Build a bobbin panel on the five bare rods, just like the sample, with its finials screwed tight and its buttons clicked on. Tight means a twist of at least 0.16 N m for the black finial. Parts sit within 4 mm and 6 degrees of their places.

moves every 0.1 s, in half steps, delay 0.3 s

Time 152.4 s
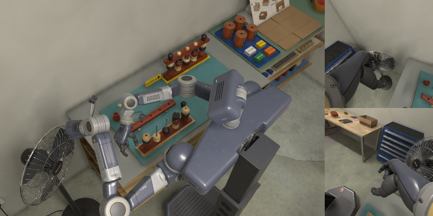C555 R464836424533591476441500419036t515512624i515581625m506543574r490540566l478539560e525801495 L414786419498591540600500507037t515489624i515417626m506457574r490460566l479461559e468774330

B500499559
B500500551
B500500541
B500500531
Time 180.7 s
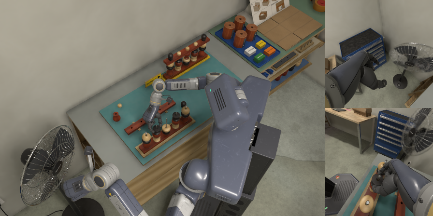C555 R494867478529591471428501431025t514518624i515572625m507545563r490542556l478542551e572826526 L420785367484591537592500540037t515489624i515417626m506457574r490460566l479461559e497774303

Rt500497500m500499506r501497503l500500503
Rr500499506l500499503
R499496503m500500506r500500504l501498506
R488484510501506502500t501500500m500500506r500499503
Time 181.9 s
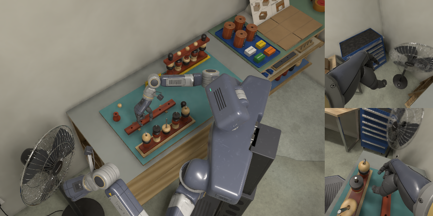C555 R475866490519594472412504453025t515519624i515574625m507544574r490540565l479539559e563822528 L420785367484591537592500540037t515489624i515417626m506457574r490460566l479461559e497774303

R419524552513534506500e450490492
R419526552513534506500e446488490
R421528551512536504500e442490483
R424530548510534505500e440492477
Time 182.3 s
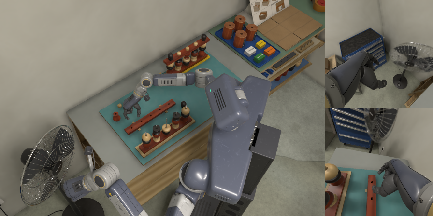C555 R456871502509597476403504478027t515518624i515576625m507544574r490540566l479539559e552820527 L420785367484591537592500540037t515489624i515417626m506457574r490460566l479461559e497774303

R433532543510528505500e443494475
R456532531508520505500e457500478
R477528517505512504500
R493522507504506502500
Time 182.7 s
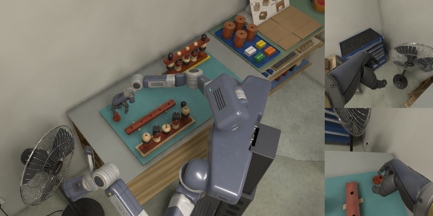C555 R436879515501599484400502506027t515518624i515576625m507544574r490540566l479539559e540818523 L420786367484591537592500540037t515489624i515417626m506457574r490460566l479461559e497774303

R500514500
hold
R503500501500500500500
hold
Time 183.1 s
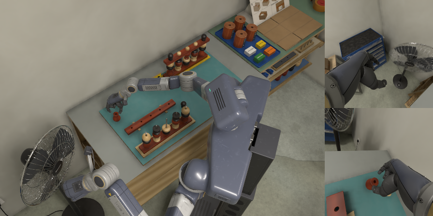C555 R432884517498599486401500511027t515518624i515576625m507544574r490540566l479539559e536819520 L420785367484591537592500540037t515489624i515417626m506457574r490460566l479461559e497774302

hold
R504516500
R506532501t500504500i500496500
R504532500t500505500i500495500
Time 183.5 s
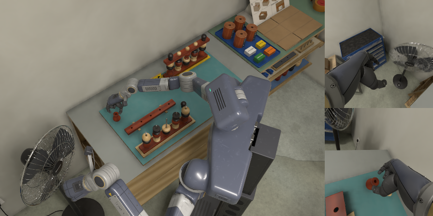C555 R432884517499599486401500511027t515518624i515576625m507544574r490540566l479539559e536819520 L420786367484591537592500540037t515489624i515417626m506457574r490460566l479461559e497774303

R502524499i500495500
R503516501t500504500i500495500
R503508501t500503500i500495500
Rt500503500i500495500
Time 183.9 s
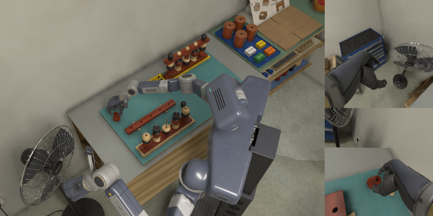C555 R433891517499599486401500511021t515522624i515571625m507544574r490540566l479539559e535822518 L420785367484591537592500540037t515489624i515417626m506457574r490460566l479461559e497774303

Rt500504500i500495500
Rt500504500i500495500
Rt500504500i500495500
Rt500503499i500496499
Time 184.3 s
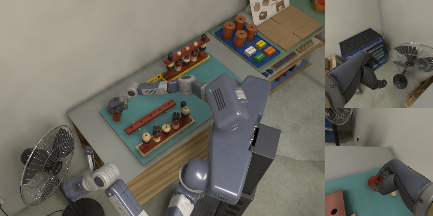C555 R433892517498599486401500511015t515525624i515566625m507544574r490540566l479539559e535822517 L420785367484591537592500540037t515489624i515417626m506457574r490460566l479461559e497774303

Rt501510497i502489496m500500498r500501498l500500498
Rt501517495i503483494m500500497r500500497
Rt501518495i503483494m500500497r500500497l501500497
R504496500t501518495m500500497r500500497 L506498501
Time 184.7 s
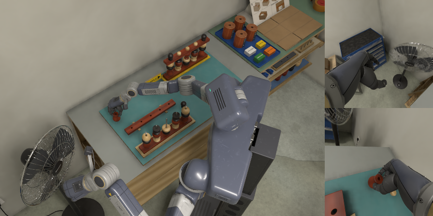C555 R433892517498599486401500511012t515527624i516562625m507544573r490540565l479539558e535822517 L420786367484591537592500540037t515489624i515417626m506457574r490460566l479461559e497774303

R507478496496500498500m500500497r500500497l501501498 L511502510503506505500
R510458489487502494500t502518495m500500497r500500497l500500498 L517506520506512510500t500501500i500499500
R513446480477506491500m500500497r500500497l500500498 L526510529510518512500
R518444472473506487500e499478513 L531512537512522516500
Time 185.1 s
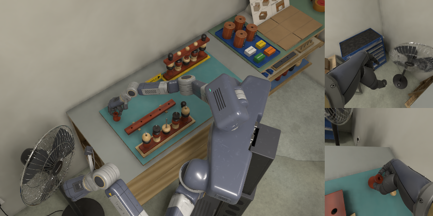C555 R433890516499599485401501511011t515528624i516562625m507544570r490540562l479540556e536821518 L421786368484591538593501538037t515489624i515417626m506457574r490460566l479461559e498775302

R521446470469506484500i502483494m500500497r500501497l500501498e496478512 L532512539514524517500
R521452470467506485500e497486507 L533512541514524517500
R520454468467506485500m500500497l500501498 L531514542514524517500
R520456468469508484500 L531514542514524517500e518562503
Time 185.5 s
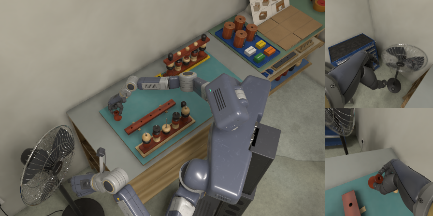C555 R437879510507594466402513515010t515528624i516562625m507544566r490540559l479540553e536817521 L426788376480585549597509523038t515490624i515417626m506457574r490460566l479461559e502786300

R521458470469508484500m500501498r499501499l500501499 L533514541514524517500e520562506
R521458470466506484500 L533514541514524517500e521566510
R523460469466506484500 L531514542514526517500e519566514
R522462467467506485500r500502499 L531514542514526517500
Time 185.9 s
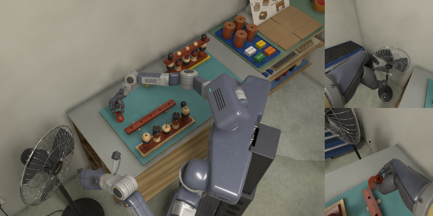C555 R442867501516579441406530515011t515528624i515562625m507545563r490541557l478541551e537816522 L434792387480576562597522504038t515490624i515416626m506457574r490460566l479461559e506800300

R522462467467506485500 L531516542514524517500
R523462469469506484500 L531514542514524517500
R523462469469508484500 L530514540514524517500
R522462467467508485500 L530516540514524517500e522554531
